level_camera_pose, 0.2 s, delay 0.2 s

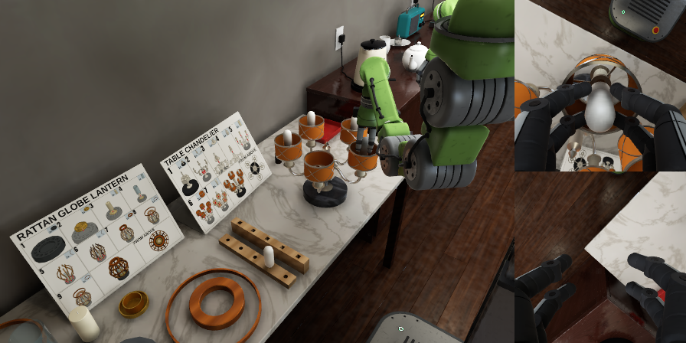R 611 577 1277, 0 100 -1, -100 0 -9, 60, tips 19 -38 147, 18 38 147, -18 38 146, -18 -38 147. L 303 659 1020, -2 100 2, -29 1 -96, 19, tips 18 18 147, 18 -17 147, -18 -18 146, -18 18 146. Base. Camera 923, -5 58 81, 100 8 0
R653644569500600499400500491060t500500500i500500500m500500500r500500500 L576665505498600502471501404019t500500500i500500500m500500500r500500500 B500500500

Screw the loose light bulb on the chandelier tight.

L576665505498600501546502411005t500492500i500507500m500505501r500494501
